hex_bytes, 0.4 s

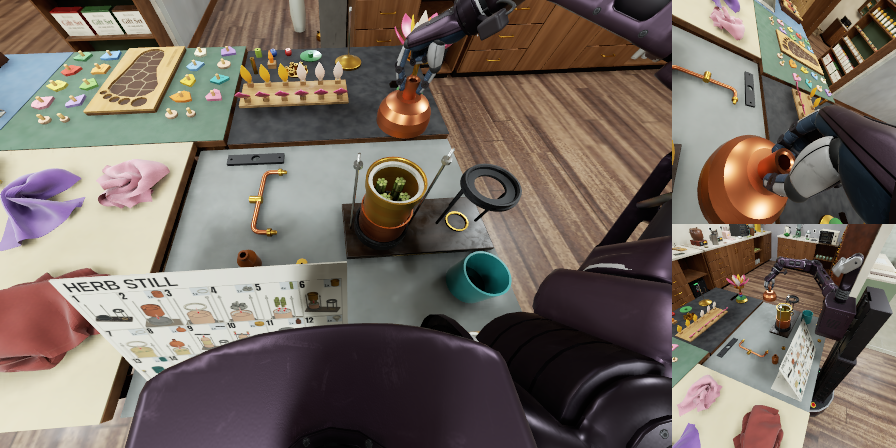R 145 252 438, 0 100 1, -84 -1 54, 18, tips 13 23 105, 20 54 105, 5 53 106, -9 35 47, -18 35 43. Base. Camera 579, 0 88 47, 100 0 0

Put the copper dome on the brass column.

C4A63E7337FF812735F54800800800800800800800800800800800800800800800800800800
